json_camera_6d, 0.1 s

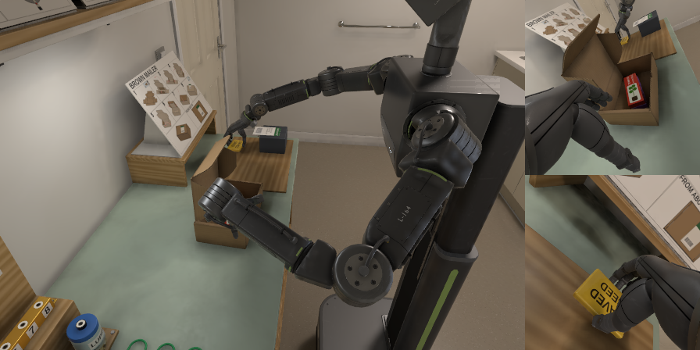R -111 -131 1431, 0 83 56, -99 -9 14, 50, tips 13 8 104, 18 72 105, 3 71 105, -11 69 102, -23 67 92. L -85 116 860, 13 73 67, 38 59 -71, 81, tips 13 10 103, 18 -89 104, 3 -89 106, -11 -90 102, -24 -88 86. Base. Camera 1599, -1 -83 -56
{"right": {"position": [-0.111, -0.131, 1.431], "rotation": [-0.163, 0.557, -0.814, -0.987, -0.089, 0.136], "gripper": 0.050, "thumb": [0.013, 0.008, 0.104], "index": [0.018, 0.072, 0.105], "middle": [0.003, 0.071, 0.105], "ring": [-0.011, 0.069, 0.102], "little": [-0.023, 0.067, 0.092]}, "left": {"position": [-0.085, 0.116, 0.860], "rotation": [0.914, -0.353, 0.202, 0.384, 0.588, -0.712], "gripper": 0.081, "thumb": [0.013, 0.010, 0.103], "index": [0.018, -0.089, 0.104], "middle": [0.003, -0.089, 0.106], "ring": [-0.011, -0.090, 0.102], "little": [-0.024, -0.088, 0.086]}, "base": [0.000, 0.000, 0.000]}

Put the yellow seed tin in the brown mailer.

{"right": {"position": [-0.104, -0.170, 1.388], "rotation": [-0.154, 0.558, -0.816, -0.988, -0.084, 0.130], "gripper": 0.036, "thumb": [0.013, 0.027, 0.102], "index": [0.018, 0.062, 0.105], "middle": [0.003, 0.064, 0.104], "ring": [-0.011, 0.066, 0.102], "little": [-0.023, 0.067, 0.092]}, "left": {"position": [-0.085, 0.116, 0.860], "rotation": [0.914, -0.353, 0.202, 0.384, 0.589, -0.711], "gripper": 0.081, "thumb": [0.013, 0.010, 0.103], "index": [0.018, -0.089, 0.104], "middle": [0.003, -0.090, 0.105], "ring": [-0.010, -0.090, 0.102], "little": [-0.024, -0.088, 0.086]}, "base": [0.000, 0.000, 0.000]}
